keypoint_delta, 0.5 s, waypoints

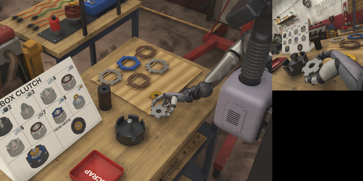R 100 1038 1027, -60 40 -69, -75 0 66, 61, tips 13 2 105, 20 77 106, 5 76 105, -9 36 47. Base. Camera 1938, 0 67 74, 100 0 0

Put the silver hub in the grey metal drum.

R451416564560612584578612560t502530497i499484500m500485498r500500500 B500500500
